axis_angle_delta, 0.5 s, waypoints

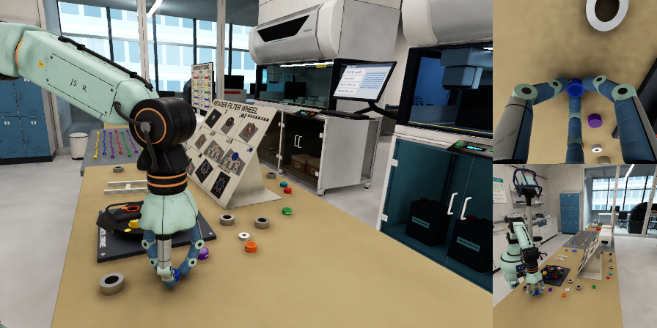R 609 -184 17, 1 0 -100, -1 100 0, 22, tips 0 -19 147, 17 10 147, -16 9 147. Base. Camera 705 -611 328, 5 96 -27, 100 -4 4

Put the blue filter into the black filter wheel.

position: -0.2 0.5 1.5; gripper: 0.4; thumb: 0.0 1.1 -0.6; index: -1.4 -0.8 -0.8; middle: 1.3 -0.8 -0.7
